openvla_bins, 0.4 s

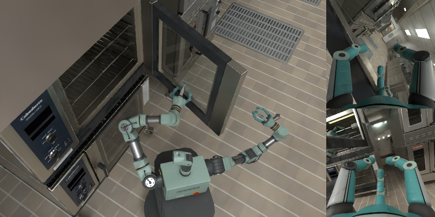R 653 19 2106, -77 -64 1, 19 -21 96, 30, tips 0 -23 147, 19 12 147, -20 11 147. L 128 -123 1864, 33 -79 52, 11 -52 -85, 68, tips 0 42 146, 36 -21 147, -37 -21 147. Camera 2709, 2 -54 -84

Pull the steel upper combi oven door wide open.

128 128 128 128 128 128 54 128 128 128 128 128 128 128 128 128 154 113 153 131 125 118 123 128 128 128 128 128 128 128 128 128
